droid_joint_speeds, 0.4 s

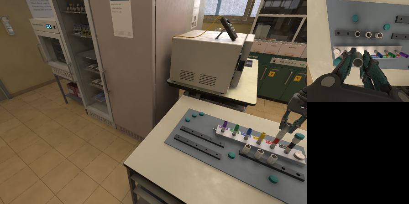R joints 154 50 9 101 -56 -64 55, 685 -529 223, 0 0 -100, 63 77 0, 22. Torso joints 654. Base. Camera 137 11 672, 82 11 -56, 13 -99 0

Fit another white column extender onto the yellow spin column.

[-0.41, -0.07, 0.30, -0.19, -0.03, 0.05, -0.57, 0.88, 0.002, 0.000, 0.000, -0.002]
